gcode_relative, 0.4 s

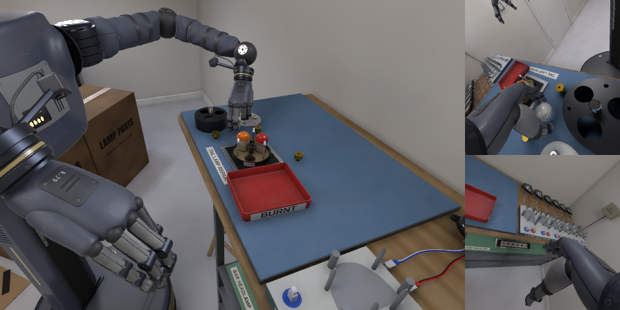R 430 -262 208, 0 0 -100, 100 0 0, 96, tips 15 -12 123, 21 106 124, 4 106 125, -13 107 122, -28 104 102. L 470 339 56, 0 0 -100, -2 100 0, 44, tips 15 -17 124, 24 -76 126, 7 -76 125, -10 -40 60, -22 -40 54. Base. Camera 595 -430 497, -14 79 -59, 98 18 1

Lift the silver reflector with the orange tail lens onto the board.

T2 G91 G1 X1.7 Y-3.6 Z39.0 A0.0 B0.1 C1.0 S44.3
T2 M100 (ring) 0.1 0.5 1.7
T2 M100 (little) 1.2 1.8 5.1
